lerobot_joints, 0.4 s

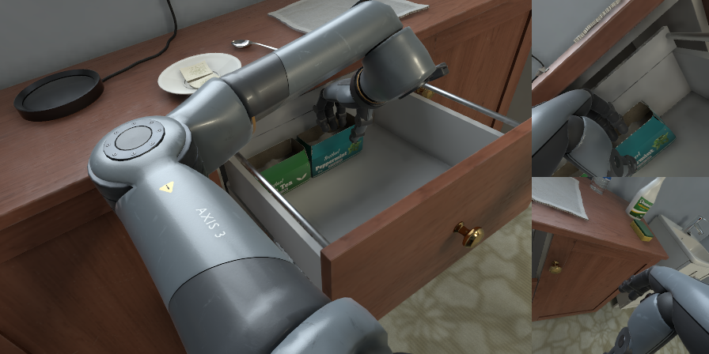R joints 92 48 -59 70 -110 82 -139, 676 -70 268, 0 0 -100, 100 0 0, 96, tips 17 -13 122, 29 106 123, 6 107 125, -18 107 121. L joints 70 67 -61 94 -133 85 -100, 648 261 104, 11 9 -99, -78 -61 -14, 31, tips 17 -23 124, 26 -71 125, 6 -71 125, -15 -70 121. Torso joints 320. Camera 64 254 519, 71 22 -67, 18 -97 -13
{"right_j1.pos": 92.4, "right_j2.pos": 48.4, "right_j3.pos": -59.2, "right_j4.pos": 70.4, "right_j5.pos": -109.8, "right_j6.pos": 81.7, "right_j7.pos": -139.2, "right_grip.pos": 100, "right_thumb_x.pos": 16.8, "right_thumb_y.pos": -12.7, "right_thumb_z.pos": 121.9, "right_index_x.pos": 29.1, "right_index_y.pos": 106.0, "right_index_z.pos": 123.5, "right_middle_x.pos": 5.6, "right_middle_y.pos": 107.0, "right_middle_z.pos": 124.6, "right_ring_x.pos": -18.0, "right_ring_y.pos": 106.8, "right_ring_z.pos": 121.1, "left_j1.pos": 70.0, "left_j2.pos": 67.0, "left_j3.pos": -60.7, "left_j4.pos": 94.1, "left_j5.pos": -133.2, "left_j6.pos": 85.2, "left_j7.pos": -99.6, "left_grip.pos": 32, "left_thumb_x.pos": 17.0, "left_thumb_y.pos": -23.4, "left_thumb_z.pos": 123.7, "left_index_x.pos": 25.7, "left_index_y.pos": -70.7, "left_index_z.pos": 125.1, "left_middle_x.pos": 5.6, "left_middle_y.pos": -70.8, "left_middle_z.pos": 124.9, "left_ring_x.pos": -14.6, "left_ring_y.pos": -69.9, "left_ring_z.pos": 120.7, "t1.pos": 319.6}

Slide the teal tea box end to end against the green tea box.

{"right_j1.pos": 92.4, "right_j2.pos": 48.4, "right_j3.pos": -59.2, "right_j4.pos": 70.4, "right_j5.pos": -109.8, "right_j6.pos": 81.7, "right_j7.pos": -139.2, "right_grip.pos": 100, "right_thumb_x.pos": 16.8, "right_thumb_y.pos": -12.7, "right_thumb_z.pos": 121.9, "right_index_x.pos": 29.1, "right_index_y.pos": 105.9, "right_index_z.pos": 123.5, "right_middle_x.pos": 5.6, "right_middle_y.pos": 107.0, "right_middle_z.pos": 124.6, "right_ring_x.pos": -18.0, "right_ring_y.pos": 106.8, "right_ring_z.pos": 121.1, "left_j1.pos": 74.0, "left_j2.pos": 67.9, "left_j3.pos": -57.8, "left_j4.pos": 97.8, "left_j5.pos": -125.9, "left_j6.pos": 93.1, "left_j7.pos": -100.6, "left_grip.pos": 87, "left_thumb_x.pos": 17.1, "left_thumb_y.pos": 5.8, "left_thumb_z.pos": 123.4, "left_index_x.pos": 28.7, "left_index_y.pos": -99.1, "left_index_z.pos": 124.6, "left_middle_x.pos": 5.6, "left_middle_y.pos": -99.6, "left_middle_z.pos": 124.5, "left_ring_x.pos": -17.4, "left_ring_y.pos": -96.4, "left_ring_z.pos": 121.4, "t1.pos": 319.6}
